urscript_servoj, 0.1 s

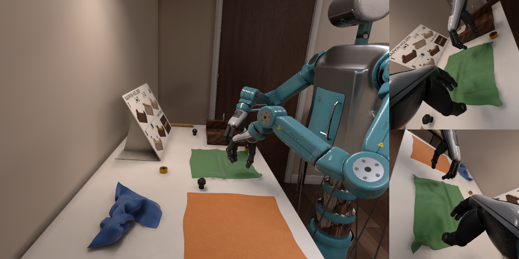R joints 35 41 -45 119 45 -69 10, 428 -128 68, -1 0 -100, 71 71 -1, 45, tips 15 17 124, 21 76 125, 4 77 125. L joints 34 30 -45 116 40 -73 8, 433 77 65, 0 -1 -100, -68 73 -1, 45, tips 15 -17 125, 21 -76 126, 4 -76 126. Torso joints 347. Base. Camera 605 895 436, 0 -95 -30, -100 -2 4
servoj([0.6062, 0.7134, -0.7864, 2.0795, 0.7865, -1.2129, 0.1776]) # right
rq_move(136) # right
set_thumb([0.015, 0.017, 0.124]) # right
set_index([0.021, 0.076, 0.125]) # right
set_middle([0.004, 0.077, 0.125]) # right
servoj([0.6014, 0.5277, -0.7831, 2.0165, 0.6912, -1.2806, 0.1396]) # left
rq_move(136) # left
set_thumb([0.015, -0.017, 0.125]) # left
set_index([0.021, -0.076, 0.126]) # left
set_middle([0.004, -0.076, 0.126]) # left
set_torso([0.347])
set_base([0.000, 0.000, 0.0000])

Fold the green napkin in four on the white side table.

servoj([0.5957, 0.6113, -0.7722, 2.0588, 0.5479, -1.3245, 0.4531]) # right
rq_move(135) # right
set_index([0.021, 0.076, 0.126]) # right
servoj([0.5871, 0.4461, -0.7647, 2.0028, 0.4582, -1.3854, 0.3987]) # left
rq_move(137) # left
set_index([0.021, -0.077, 0.126]) # left
set_base([0.000, 0.000, -0.0001])
